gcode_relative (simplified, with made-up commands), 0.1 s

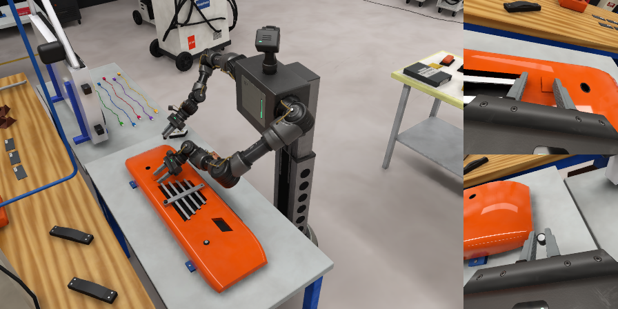R 448 -459 66, 83 11 -54, 13 -99 0, 18. L 599 -113 86, 86 -3 -51, -2 -100 3, 51. Base. Camera 851 1315 1344, -32 -71 -63, -89 45 -4

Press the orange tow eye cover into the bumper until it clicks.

T1 G91 G1 X3.1 Y4.1 Z1.4 A0.0 B0.0 C0.0 S0.0
T2 G91 G1 X0.0 Y-0.2 Z2.2 A0.1 B0.0 C0.2 S29.8
